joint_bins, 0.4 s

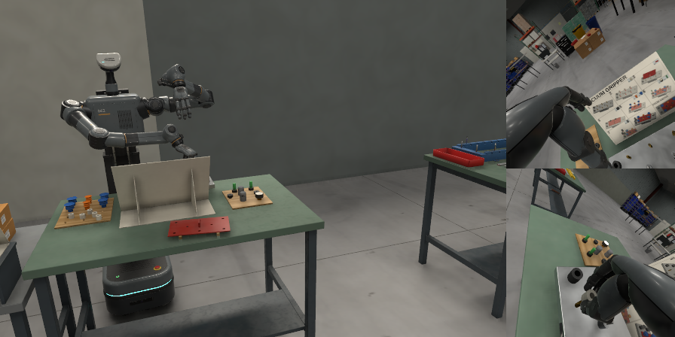R joints 71 -10 -83 80 32 -68 68, 377 348 123, 0 1 -100, 71 70 1, 16, tips 17 30 123, 25 63 125, 6 63 125, -14 43 57. L joints 18 91 15 133 86 -88 48, 476 299 426, 0 0 -100, -100 0 0, 96, tips 17 13 122, 29 -106 123, 6 -107 125, -18 -107 121. Torso joints 705. Base. Camera 2308 21 692, -90 32 -29, 34 94 -4

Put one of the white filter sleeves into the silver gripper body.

138 130 117 127 135 137 139 2 128 128 128 128 128 128 128 128 128 128 128 128 128 128 128 128 128 128 128 255 128 128 128 128 128 128 128 128 128 128 128 128 128 128 128 128
